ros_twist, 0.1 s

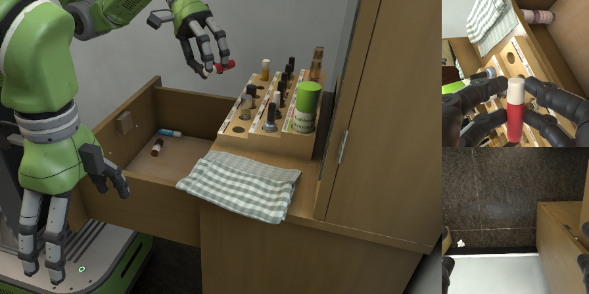R 454 -362 212, 0 0 -100, 0 100 0, 126, tips 19 -74 146, 18 74 147, -18 74 146, -18 -74 147. L 508 24 292, 59 -44 -68, -50 46 -73, 13, tips 19 15 146, 18 -14 146, -18 -14 146, -18 15 146. Base. Camera 725 -613 564, -24 78 -57, 95 30 1

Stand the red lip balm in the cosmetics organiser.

right_twist: {linear: {x: 0.000, y: 0.000, z: 0.000}, angular: {x: 0.00, y: 0.00, z: 0.00}}
right_gripper: {position: 0.126}
right_thumb: {thumb_x: 0.000, thumb_y: 0.000, thumb_z: 0.000}
right_index: {index_x: 0.000, index_y: 0.000, index_z: 0.000}
right_middle: {middle_x: 0.000, middle_y: 0.000, middle_z: 0.000}
right_ring: {ring_x: 0.000, ring_y: 0.000, ring_z: 0.000}
left_twist: {linear: {x: 0.088, y: 0.000, z: 0.064}, angular: {x: -0.96, y: 0.11, z: 0.76}}
left_gripper: {position: 0.000}
left_thumb: {thumb_x: 0.000, thumb_y: 0.000, thumb_z: 0.000}
left_index: {index_x: 0.000, index_y: 0.000, index_z: 0.000}
left_middle: {middle_x: 0.000, middle_y: 0.000, middle_z: 0.000}
left_ring: {ring_x: 0.000, ring_y: 0.000, ring_z: 0.000}
cmd_vel: {linear: {x: 0.000, y: 0.000}, angular: {z: 0.00}}
